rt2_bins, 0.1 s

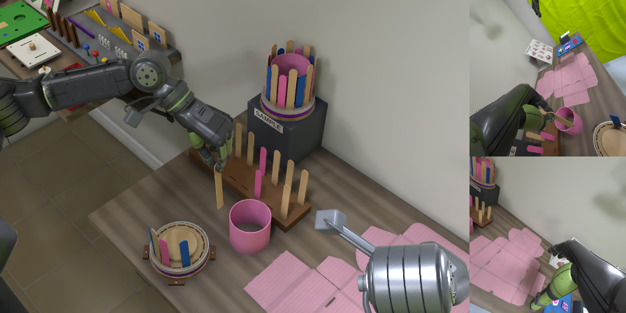R 453 -319 399, 0 0 -100, 100 0 0, 96, tips 15 -12 123, 21 106 124, 4 106 125, -13 107 122, -28 104 102. L 529 125 247, 6 -15 -99, -33 93 -16, 0, tips 15 -42 125, 17 -54 126, 7 -45 63, -10 -42 56, -22 -42 51. Base. Camera 72 -393 1015, 48 49 -73, 71 -70 0

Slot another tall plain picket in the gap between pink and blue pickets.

0 128 128 128 128 128 128 0 128 128 128 128 128 128 128 128 128 128 128 128 128 128 128 116 132 121 127 128 94 254 128 128 128 128 128 128 128 128 128 128 128 128 128 128 128 128 128 128
